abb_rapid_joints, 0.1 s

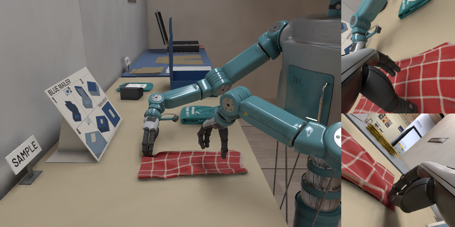R joints 53 23 -33 45 105 -56 -89, 638 -171 23, 28 39 -88, 37 80 47, 0, tips 17 45 122, 24 53 124, 5 49 125. L joints 56 18 -61 98 60 -69 -12, 449 -27 71, -1 0 -100, -25 97 0, 73, tips 15 -2 124, 21 -90 126, 4 -90 125. Torso joints 297. Base. Camera 829 747 503, -27 -90 -34, -95 30 -2
T_ROB_R: MoveAbsJ [52.7,22.5,-33.1,44.5,104.6,-55.5,-88.6], vmax, fine, tool0;
T_ROB_R: g_MoveTo 0.0;
T_ROB_R: Set_thumb [17.2,45.0,122.1];
T_ROB_R: Set_index [23.8,52.8,123.8];
T_ROB_R: Set_middle [4.7,49.4,125.1];
T_ROB_L: MoveAbsJ [56.2,18.5,-61.1,97.5,59.6,-69.1,-12.0], vmax, fine, tool0;
T_ROB_L: g_MoveTo 73.1;
T_ROB_L: Set_thumb [15.3,-2.3,124.4];
T_ROB_L: Set_index [20.9,-90.2,125.7];
T_ROB_L: Set_middle [4.2,-90.4,125.5];
Set_torso [296.9];
Set_base [0.0,0.0,0.0];

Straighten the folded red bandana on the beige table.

T_ROB_R: MoveAbsJ [52.7,22.5,-33.0,44.4,104.7,-55.6,-88.7], vmax, fine, tool0;
T_ROB_R: Set_thumb [19.2,67.4,110.4];
T_ROB_R: Set_index [20.1,38.8,117.2];
T_ROB_R: Set_middle [5.0,40.2,120.0];
T_ROB_L: MoveAbsJ [56.5,17.2,-60.3,95.1,55.0,-68.5,-6.0], vmax, fine, tool0;
T_ROB_L: g_MoveTo 54.5;
T_ROB_L: Set_thumb [15.4,-12.0,124.9];
T_ROB_L: Set_index [20.9,-84.3,125.7];
T_ROB_L: Set_middle [4.2,-85.5,125.0];
